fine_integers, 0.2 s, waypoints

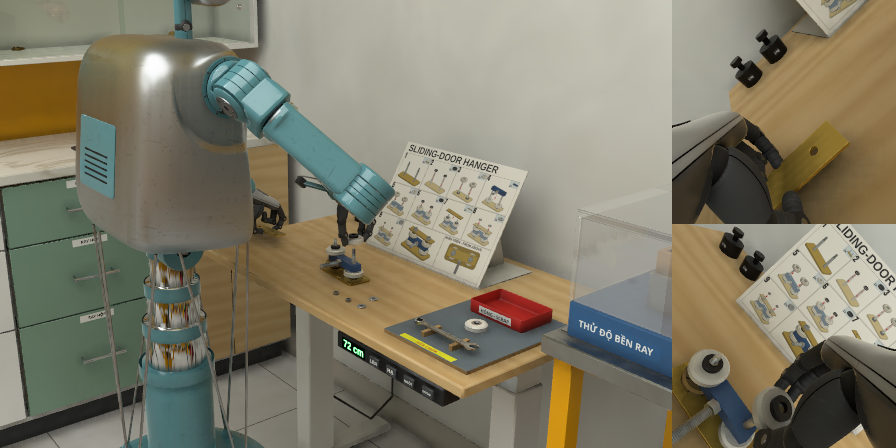R 408 -148 108, 0 0 -100, 99 15 0, 40, tips 15 17 124, 21 73 125, 4 72 125. L 406 231 18, 0 -1 -100, -100 1 0, 17, tips 17 -25 106, 17 -68 108, 6 -45 63. Base. Camera -779 -1623 749, 58 76 -31, 79 -61 0
40787,-14779,10835,-20526,-23780,-30,4015,1495,1713,12442,2120,7285,12516,389,7170,12494,40640,23075,1752,22023,-22312,65,1670,1678,-2461,10628,1728,-6786,10813,639,-4477,6299,0,0,0

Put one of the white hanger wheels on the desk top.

41764,-16790,10835,-20526,-23779,-31,2538,1615,3347,12151,2055,6051,12244,418,6582,12331,40635,23077,1801,22024,-22312,67,168,1644,-3029,10358,1923,-5860,10414,638,-4428,6363,-15,-2,0
